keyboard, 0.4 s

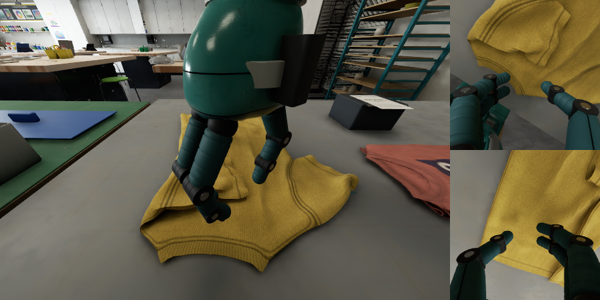R 57 134 364, 0 100 0, -82 0 -57, 35, tips 0 -27 146, 12 25 146, -12 25 147. L 16 128 115, 0 100 0, 81 0 59, 46, tips 0 33 146, 12 -30 147, -12 -31 146. Base. Head 0 35. Camera 199, 0 57 82, 100 0 0

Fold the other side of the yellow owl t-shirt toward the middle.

R> d38 r19 s35 x1 L> a18 r28 w39 e10 x1 thumb 0 -1 0
